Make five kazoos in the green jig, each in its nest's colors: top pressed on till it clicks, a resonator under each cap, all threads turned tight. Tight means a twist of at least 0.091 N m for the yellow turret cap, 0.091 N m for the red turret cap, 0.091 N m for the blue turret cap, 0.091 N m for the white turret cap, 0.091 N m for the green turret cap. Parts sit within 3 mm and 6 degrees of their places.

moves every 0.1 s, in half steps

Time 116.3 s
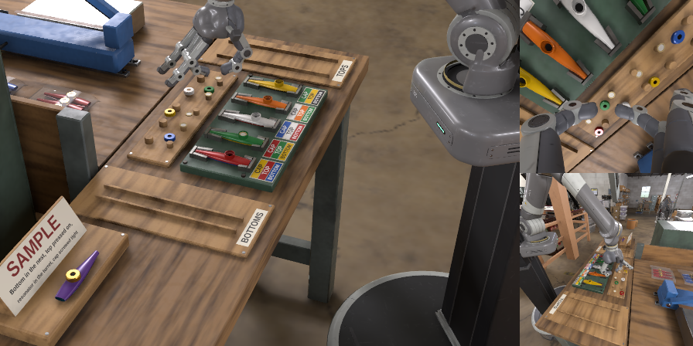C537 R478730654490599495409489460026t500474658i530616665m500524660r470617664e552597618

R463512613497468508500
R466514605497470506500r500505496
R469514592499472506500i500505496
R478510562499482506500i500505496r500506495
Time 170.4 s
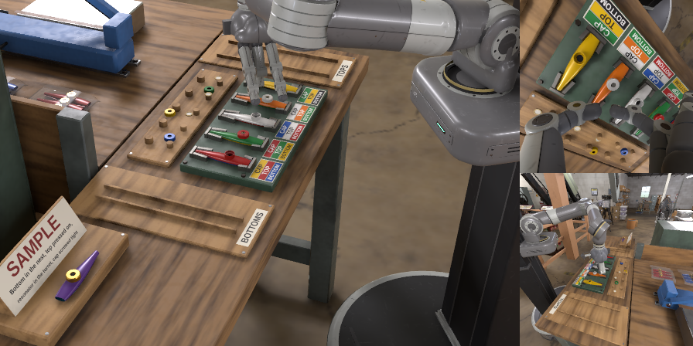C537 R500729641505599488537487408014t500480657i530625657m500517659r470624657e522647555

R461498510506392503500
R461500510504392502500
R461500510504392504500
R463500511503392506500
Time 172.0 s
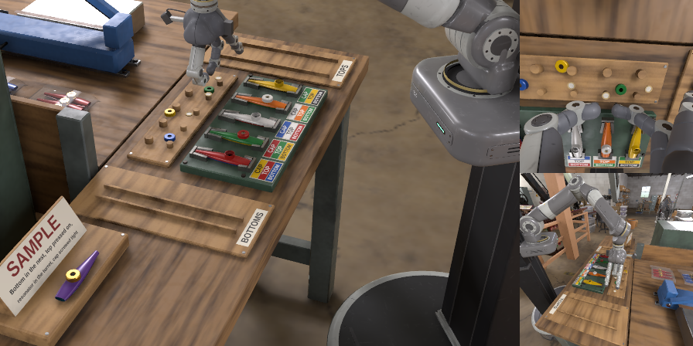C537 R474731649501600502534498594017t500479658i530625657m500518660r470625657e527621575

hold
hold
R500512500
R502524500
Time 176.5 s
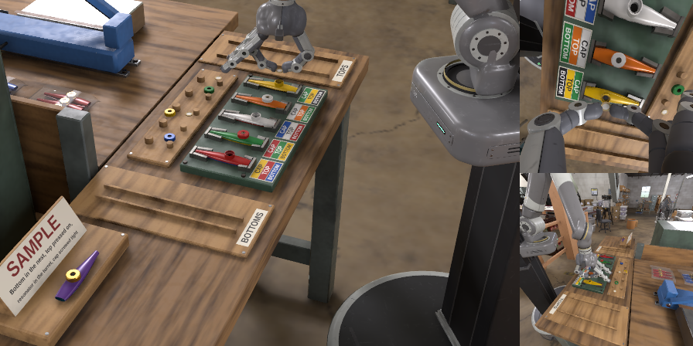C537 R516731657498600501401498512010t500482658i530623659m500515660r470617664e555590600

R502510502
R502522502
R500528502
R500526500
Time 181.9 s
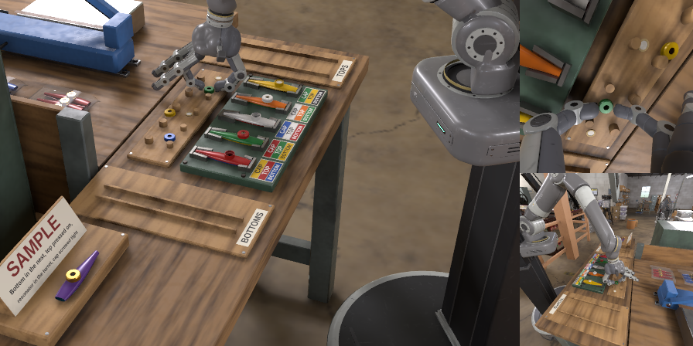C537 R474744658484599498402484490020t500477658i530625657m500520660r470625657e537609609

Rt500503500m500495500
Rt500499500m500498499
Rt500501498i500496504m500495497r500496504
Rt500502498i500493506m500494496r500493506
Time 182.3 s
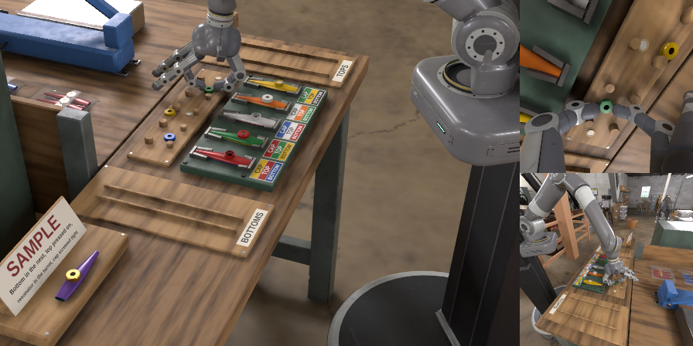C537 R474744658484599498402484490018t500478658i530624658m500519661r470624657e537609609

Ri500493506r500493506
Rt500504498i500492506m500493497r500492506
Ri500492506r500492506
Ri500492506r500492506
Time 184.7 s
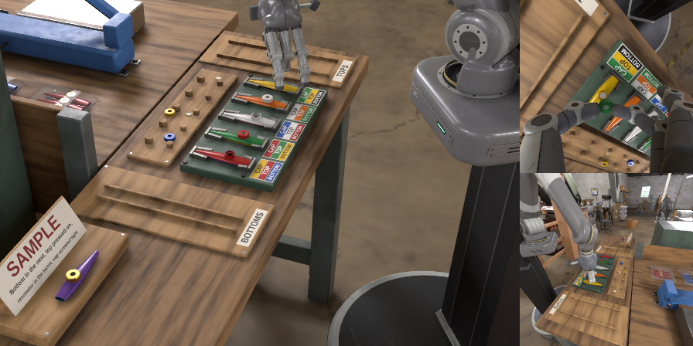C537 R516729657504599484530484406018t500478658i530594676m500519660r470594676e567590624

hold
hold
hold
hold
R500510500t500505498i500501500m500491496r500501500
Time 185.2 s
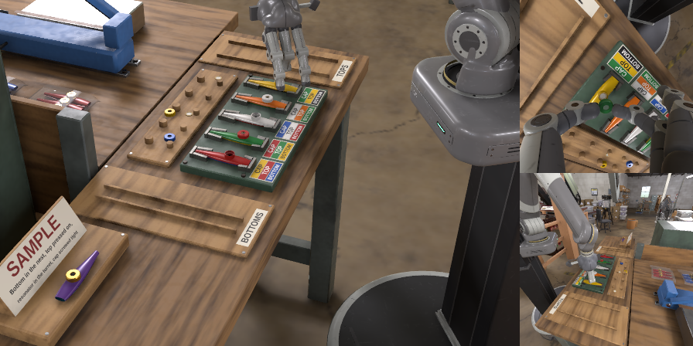C537 R516729657505599485531484406018t500478658i530594676m500519660r470594676e567590624

R500520500e498510518
R500528500m500490495e500514526
R500532500t500506497e499514528
R500528500e500514526
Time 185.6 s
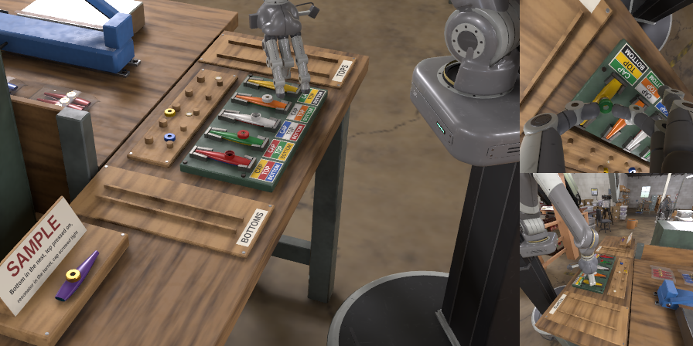C537 R516735657505599485531484406018t500477658i530595676m500519660r470595676e566593629

R500522500e500510520
R500514500e499506510
Re498504504
R500506498
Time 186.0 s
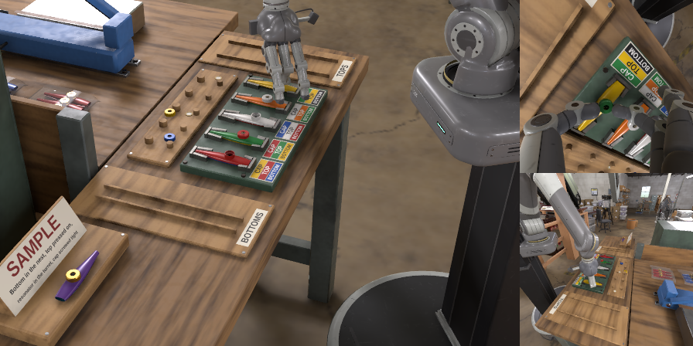C537 R516737657505599485531484406018t500478657i530595676m500519660r470595676e566594631

R502508500498502500500
R502508500498514500500
R502508500500532500500
R502508500500566500500
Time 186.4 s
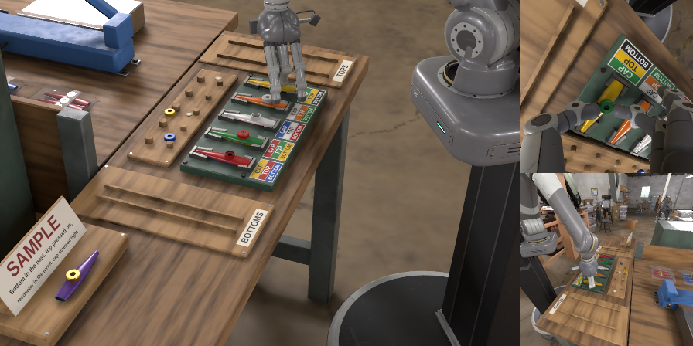C537 R516738657503599484519484403018t500478656i530595676m500520660r470595676e566594631

R504506498500600500500
R504506498500614500500t500504499r500499501
R502508498498616500500
R502508498498616500500
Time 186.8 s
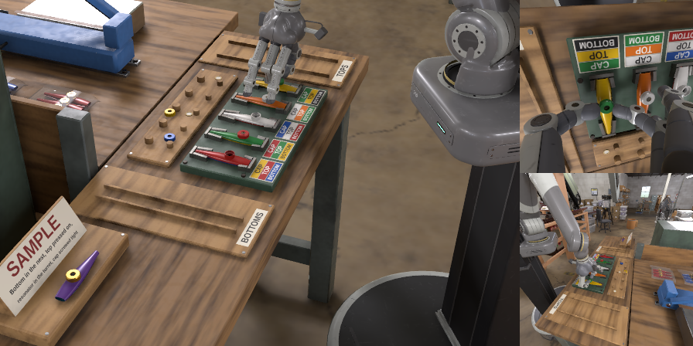C537 R516738657490599487443483420018t500478656i530595676m500520660r470595676e567591626

R502506498500616500500e486488455
R502506498500612500500
R502506498498608500500
R502506498498604498500
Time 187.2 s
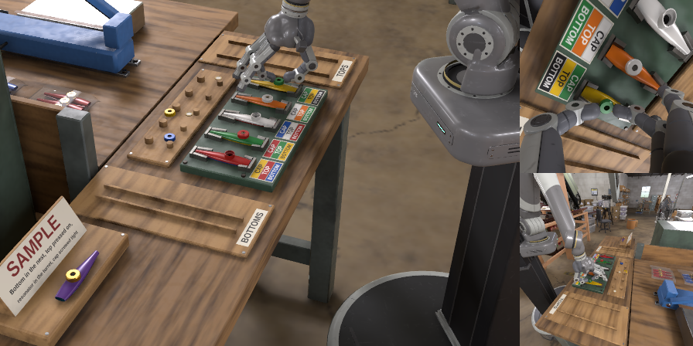C537 R516738657483599498402483491018t500478656i530595676m500520660r470594677e565588616

R500506498500600498500
R500508498500598500500
R500508498500596500500
R500508498500596498500
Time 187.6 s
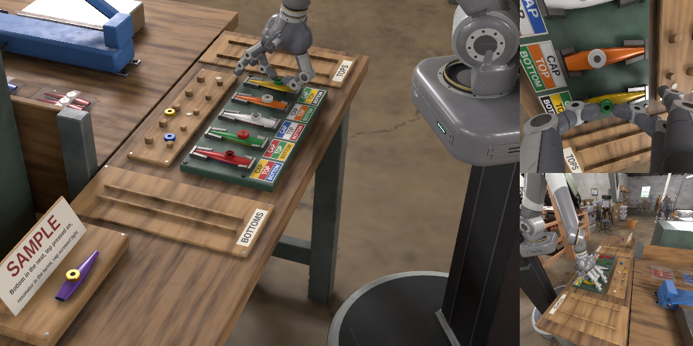C537 R516738657486599510422483561018t500478656i530595676m500520660r470594677e557589603

R500508498500598498500e440534412
R500508498500598500500
R500508498502600500500
R500508498500604498500
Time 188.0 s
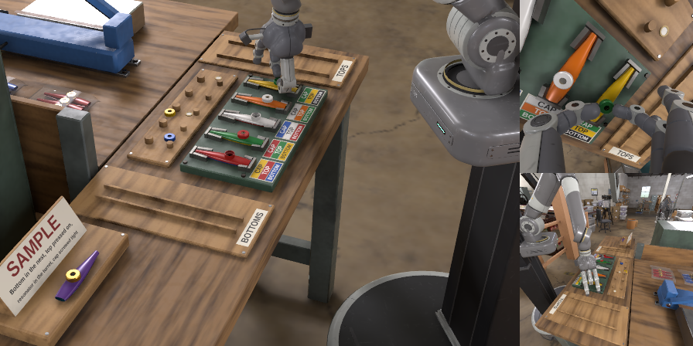C537 R516738657497599516485484598018t500478656i530595676m500520660r470594677e545597584

R498508500500606498500
R498508500500612500500
R498506500500614500500
R498506500500616498500
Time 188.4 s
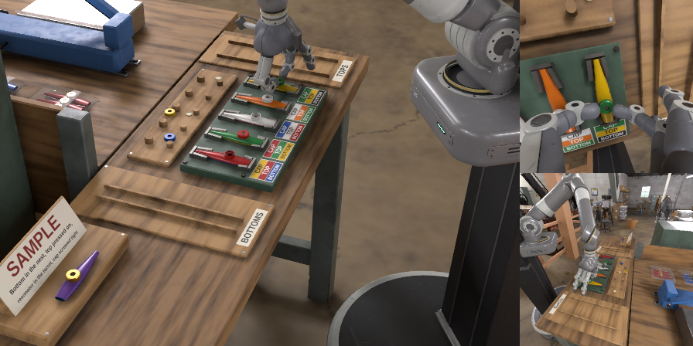C537 R516738657510599512563484576018t500478657i530595676m500520660r470594677e533613571

R500508500500616498500
R500508502500616500500
R500506502500616500500t500504500m500488494
R500506502500618500500
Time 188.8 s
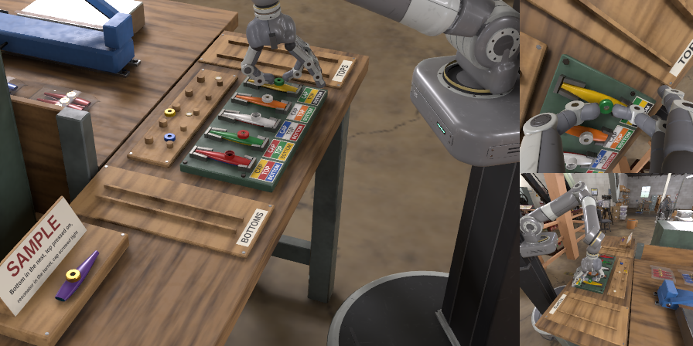C537 R516738657516599500599484498018t500478657i530595676m500519660r470594677e524628569

R500508500500616500500
R500506500500616500500
R500506500500616500500e479554510
R500506500498618500500
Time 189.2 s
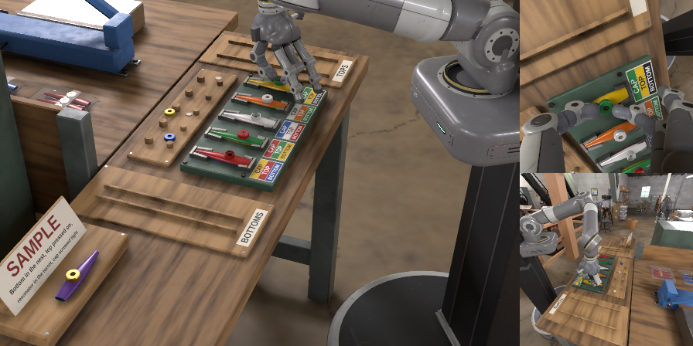C537 R516738657511599489568484429018t500478657i530595676m500519660r470594677e519640572

R500506500498600500500
R500506500498566500500
R500506500500534500500
hold
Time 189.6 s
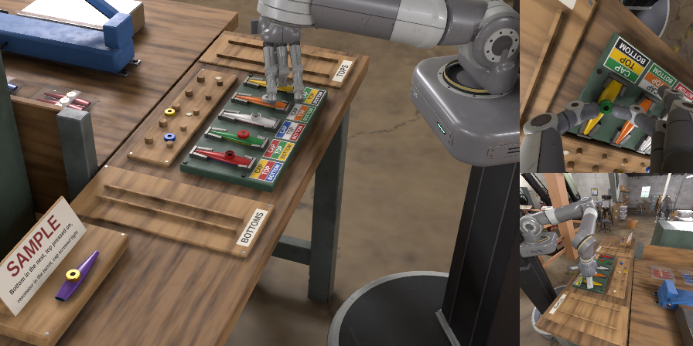C537 R516738657502599484513484402018t500478657i530595676m500519660r470594677e517646572

hold
R500502500t500504499m500491496
R500498500t500501500m500496499
R500498498t500499500m500501500
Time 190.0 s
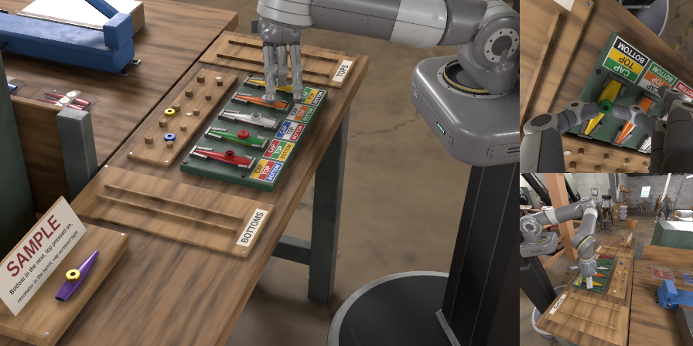C537 R516738657502599484510484402018t500477658i530595676m500519660r470594677e517646572

Rt500498500m500502500
R500498500500488500500t500496500m500504500
R498498500500468500500
R498498500500434500500t500498500i500511494m500503500r500511494
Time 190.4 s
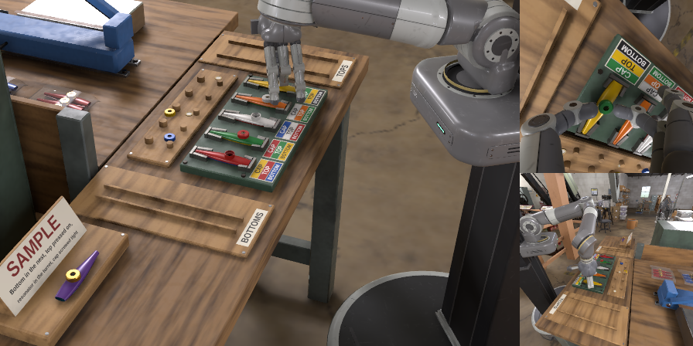C537 R516738657504599484522484404024t500474658i530595676m500522660r470594677e518644572

R498498500500402500500i500517491r500517491
R500498500500386500500i500517490r500517490
R500500498500384500500i500515490m500501500r500516489e517458488
R500500498500386500500i500513490r500514489
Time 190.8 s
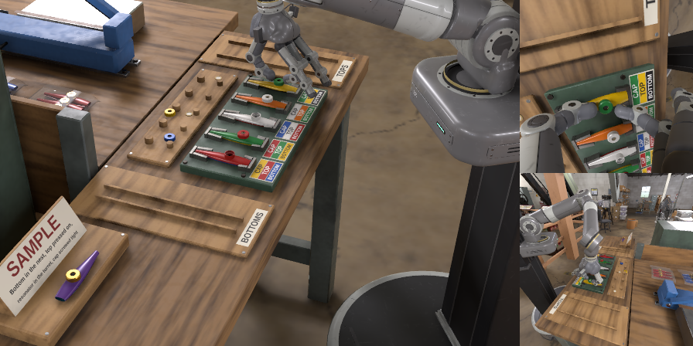C537 R516738657513599490580484442027t500473658i530612667m500523660r470611668e521634571

R498500498500386500500i500510492r500511492
R500498498502386500500i500506495
R500498498502386500500r500503498
R500500498500386500500i500502499r500501499
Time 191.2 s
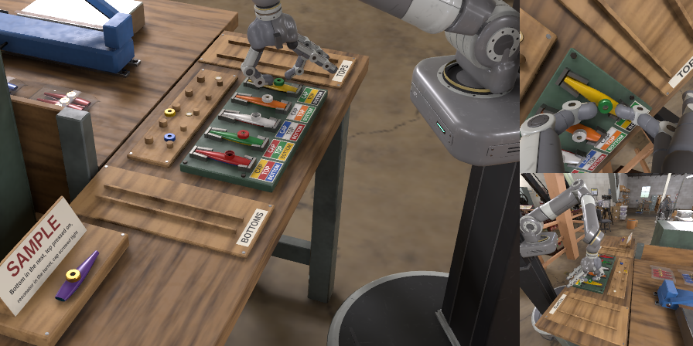C537 R516738657515599506592484536027t500473658i530623658m500524660r470624657e527622569

R502500500500386500500
R502500500502386500500r500501499
R502500498502386500500r500503497
R502500498500392500500
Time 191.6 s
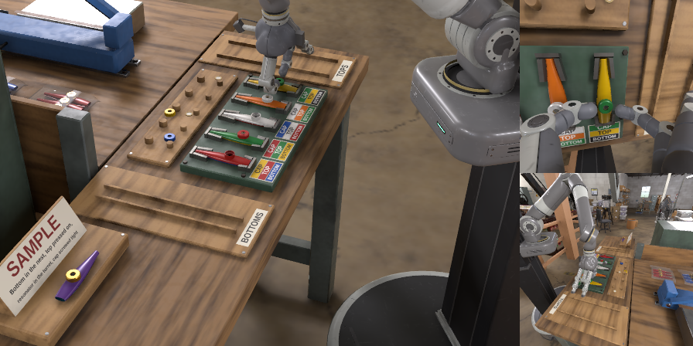C537 R516738657505599516529484594027t500473658i530625657m500524660r470623659e538606575

R502498500500396500500
R500498502500400500500
R500498500500402500500e553456577
R502500500500404500500
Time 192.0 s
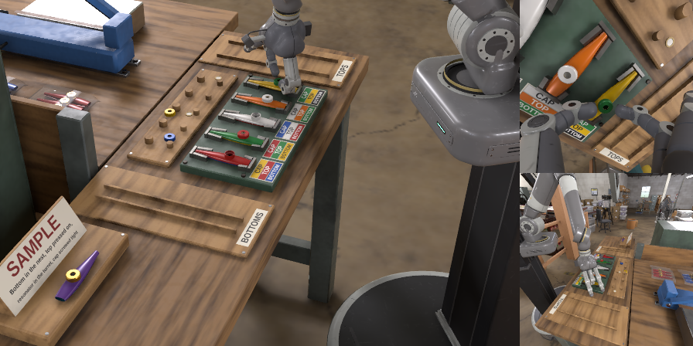C537 R516738657493599515453484587027t500473658i530625657m500524660r470623659e550593591

R502500502500406502500
R502500502498406502500
R500498502498406500500
R500498500500404500500
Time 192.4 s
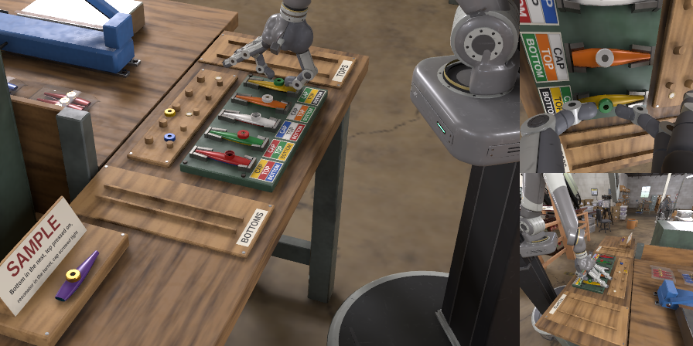C537 R516738657484599506407483533027t500473658i530625657m500524660r470622659e561588608

R502500500498404500500e525502553
R502500502498402500500
R498502502498400500500
R500502500500394500500
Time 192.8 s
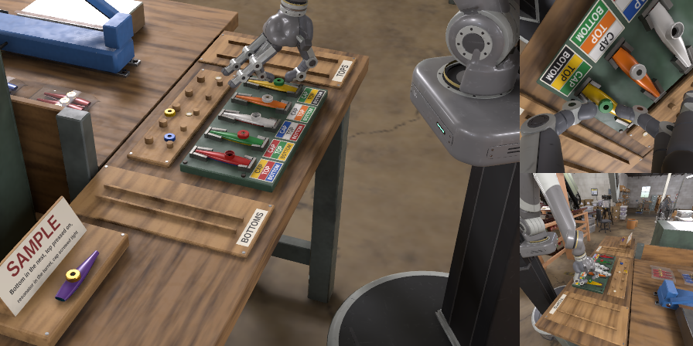C537 R516738657485599495407484468027t500473658i530625657m500524660r470622659e566589620

R500500500500388500500
R500500502498386500500
R498500502498384500500
R498502500500386500500
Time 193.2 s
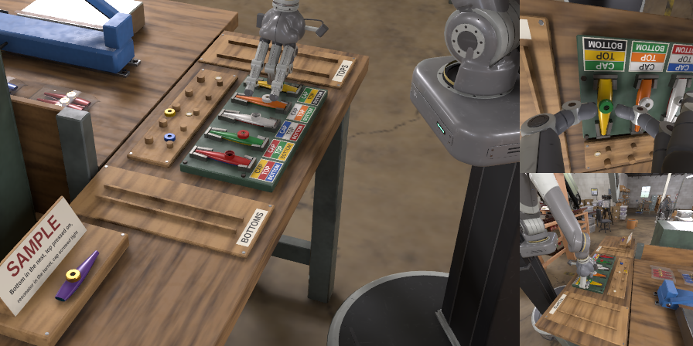C537 R516738657496599484476483404027t500473658i530625657m500524660r470622659e567592629

R500502500500400500500
R500502500500434500500
R500502500500466500500e490504499
R498502498500486500500
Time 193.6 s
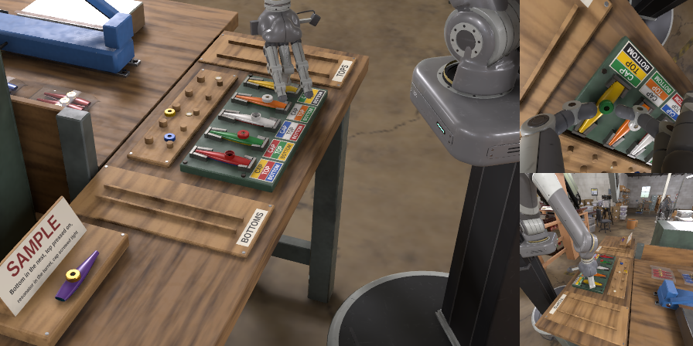C537 R516738657504599484527483405027t500473658i530625657m500524660r470622659e566595631

R498500498
hold
hold
Rt500505500m500495500r500502498
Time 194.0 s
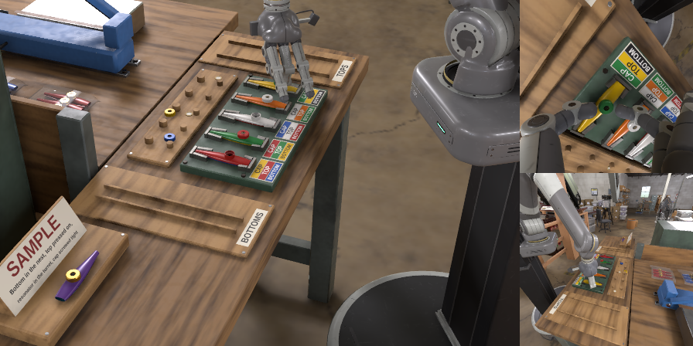C537 R516738657505599484531483406027t500473658i530625657m500524660r470622659e566595631

hold
Rt500505500m500495500
Rt500503500m500495500
Rt500498500m500499500
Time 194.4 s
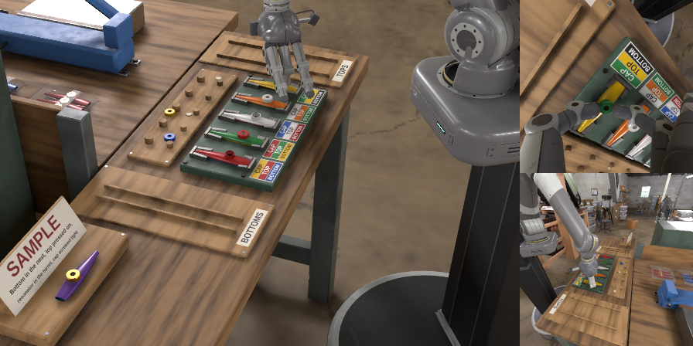C537 R516738657505599484531483406018t500478658i530625657m500519660r470621660e566595631

Rt500501499i500499501m500496498r500502498
Rt500504497i500495504m500491495r500499501
Rt500508496i500492507m500488493r500495504
R500502500500506500500t500507496i500493506r500492506
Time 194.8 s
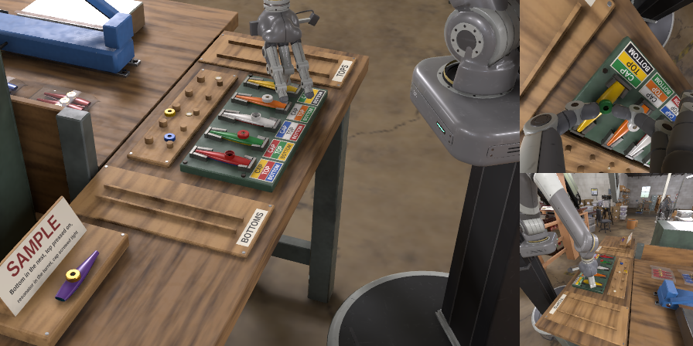C537 R516738657505599484531483406018t500477658i530620661m500519660r470619662e566595631

R500504500500518500500t500509496i500492506m500486493r500492506
R502504500500540500500i500491506r500492506
R502504500500576500500t500508496i500493505r500492505
R502504500500606500500i500492505r500495503
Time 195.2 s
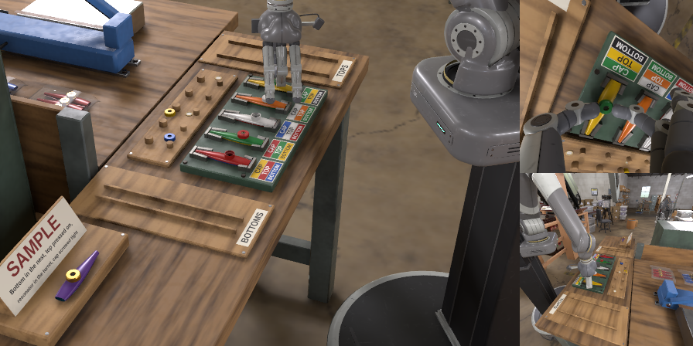C537 R516738657499599484498484401018t500478658i530611668m500519660r470609670e566593630

R502504500500616500500i500492505
R502504500500616500500r500495502
R502504498498616500500i500495503r500495503
R500504498498614500500i500496502r500494503
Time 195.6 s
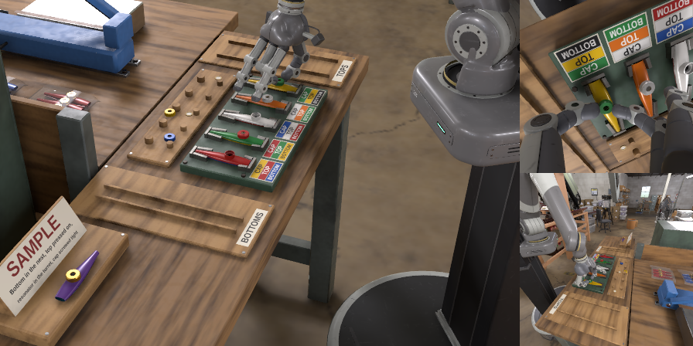C537 R516738657486599490422483440018t500478658i530603673m500519660r470603673e567590623

R500504498500610500500r500494503
R500504498500606498500
R500504498500602498500i500498501r500496502e467500441
R500504498500600500500
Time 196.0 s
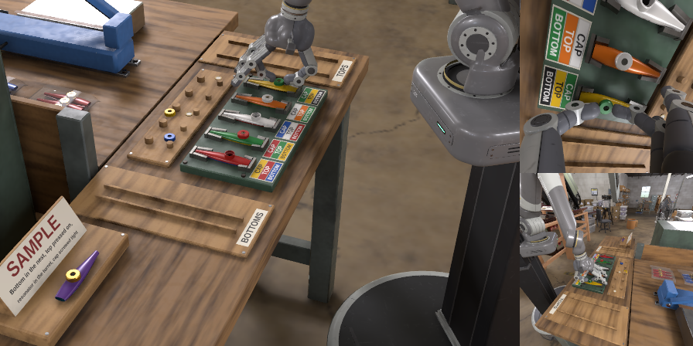C537 R516738657484599503403484516018t500478658i530600674m500519660r470597675e562588612

R500504498500598500500
R500504498500596500500
R500504498500596500500e445526419
R500504498500598498500
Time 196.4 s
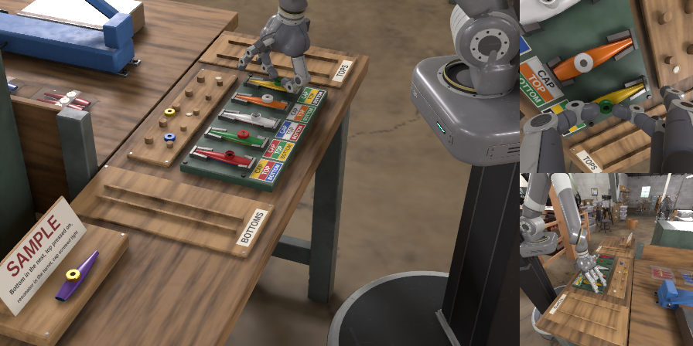C537 R516738657489599513439484578018t500478658i530599675m500519660r470596676e553591596

R500506498500598498500
R500506498500600500500
R500504498500604500500
R500504498500608498500
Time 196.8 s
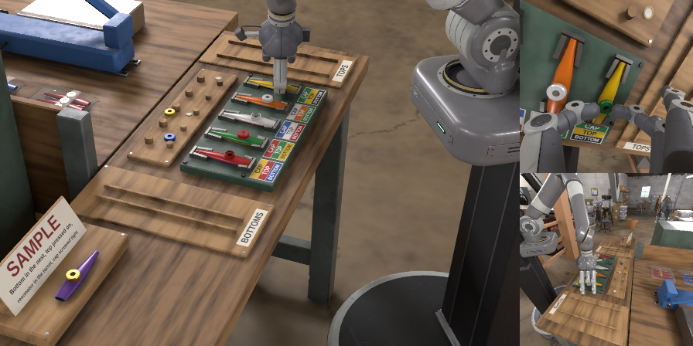C537 R516738657501599516511484598018t500478658i530599675m500519660r470596676e540603578

R500504500500614498500
R500504500500616498500
R500504500502616500500
R500504500502616500500
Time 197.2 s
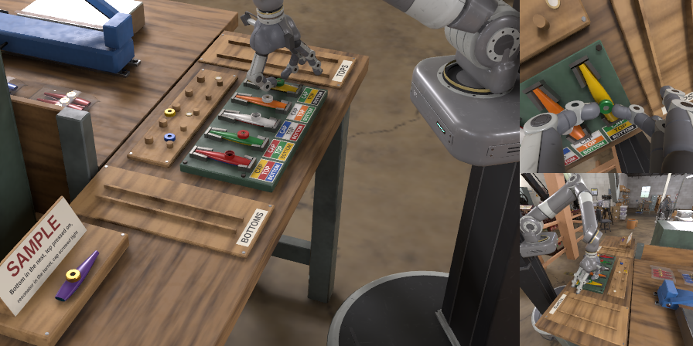C537 R516738657514599509582484554018t500478658i530599675m500519660r470596676e529620569

R500504500500616500500
R500504500498616500500
R500504500498616500500
R502504500500616500500
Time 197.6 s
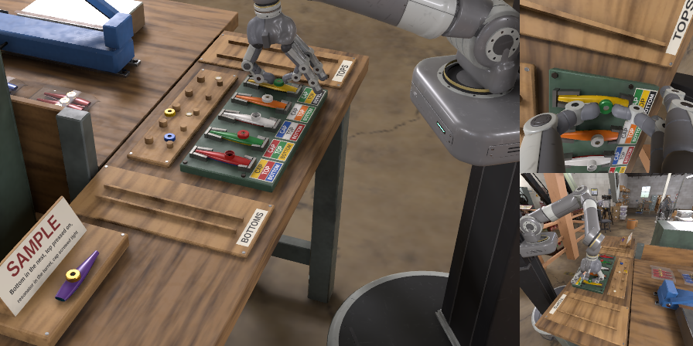C537 R516738657515599495594484470018t500478658i530599675m500519660r470596676e522633570

R502504500500616500500
R502504500498616500500e479556510
R502504500498616500500
R502504500500592500500
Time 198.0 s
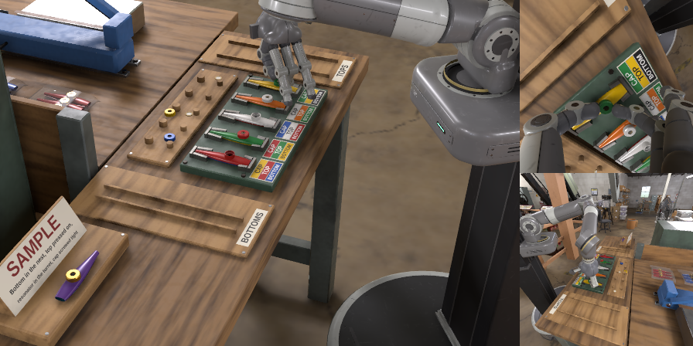C537 R516739657506599485536484408018t500478658i530599675m500519660r470596676e518644572

R502504500500556500500
R498504500498528500500
R498504500
hold
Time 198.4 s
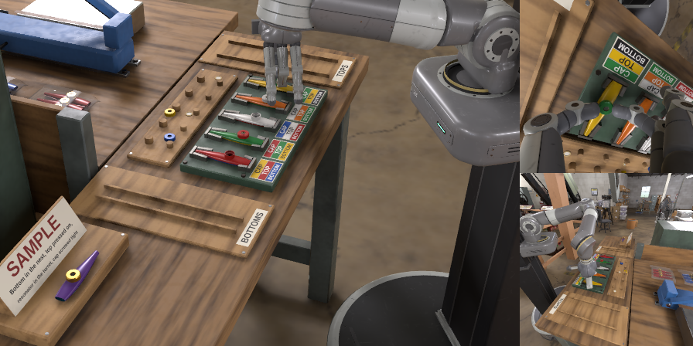C537 R516739657501599484511484402018t500478657i530599675m500519660r470596676e517647572

hold
R498502500t500505498i500499500m500490496r500499500
R498500500t500501499i500499500m500497499r500499500
Rt500499500i500501500m500501500r500501500
Rt500497500i500501500m500503500r500501500
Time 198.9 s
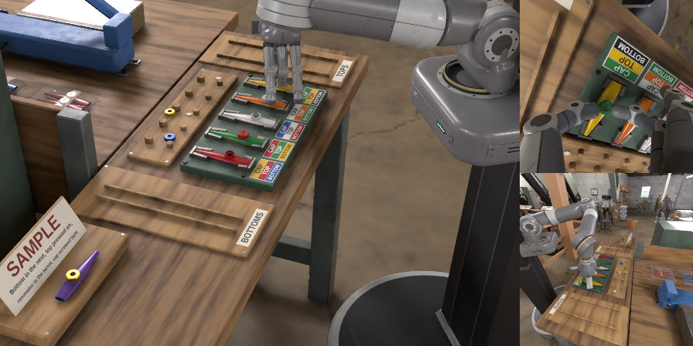C537 R516739657501599483511483402019t500477657i530599675m500519660r470596676e517647572

Rt500496500m500504500
Rt500496500m500504500
Rt500498500i500512492m500503500r500514492
Ri500519488r500521487
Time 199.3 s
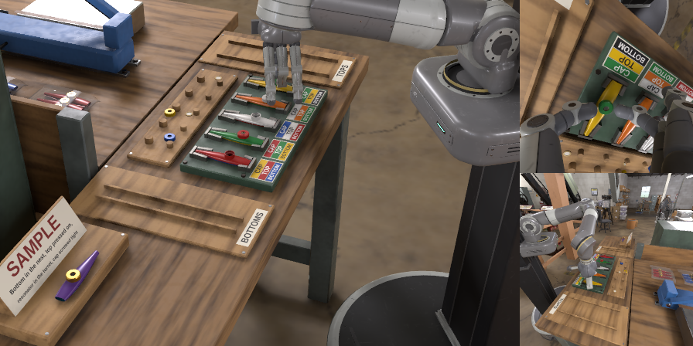C537 R516739657501599483510483402027t500474657i530604672m500523660r470603673e517647572

R500498500i500520487r500520487
R500492500i500514490r500515489
R500484500t500505501i500508493m500495500r500511491
R498470500500492500500t500504499m500495498r500506495
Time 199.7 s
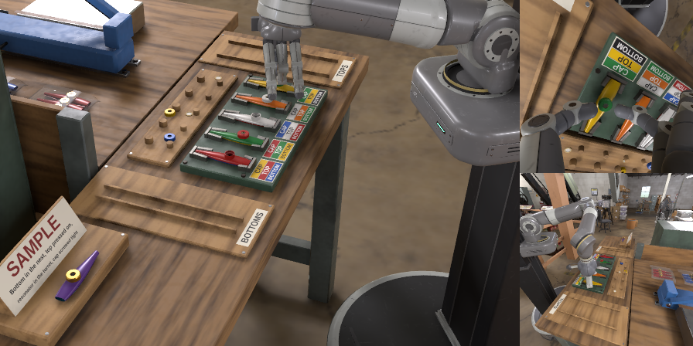C537 R516737657501599483510483402026t500474658i530622660m500523660r470621660e517646572

R494458501502478500500t500511495i500499500m500483491r500498502
R483464506502450500500t500501500i500501499m500497499r500501499
R475480510502422500500t500508496i500497502m500487494r500497502
R469492513504404500500t500498503i500503498m500507505r500502498
